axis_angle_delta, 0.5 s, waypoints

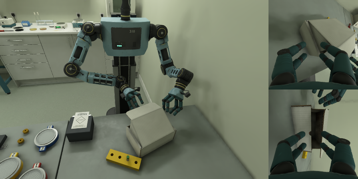R 476 34 910, 89 42 -20, 18 9 98, 40, tips 18 -28 131, 19 28 131, -19 28 131, -19 -28 131. L 539 202 917, 53 -48 -71, -7 -85 52, 36, tips 18 26 131, 19 -26 131, -19 -26 131, -19 26 131. Base. Camera 1041 -94 1469, -78 14 -60, 15 99 4

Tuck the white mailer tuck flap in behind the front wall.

right position: 2.5 1.9 2.4; rotation: 0.09 -0.31 -0.95 3.9; gripper: 4.0; thumb: 0.0 0.0 0.0; index: 0.0 0.0 0.0; middle: 0.0 0.0 0.0; ring: 0.0 0.0 0.0
left position: 0.0 0.0 0.0; gripper: 3.6; thumb: 0.0 0.0 0.0; index: 0.0 0.0 0.1; middle: 0.0 0.0 0.0; ring: 0.0 -0.1 0.0
base: 0.0 0.0 0.0
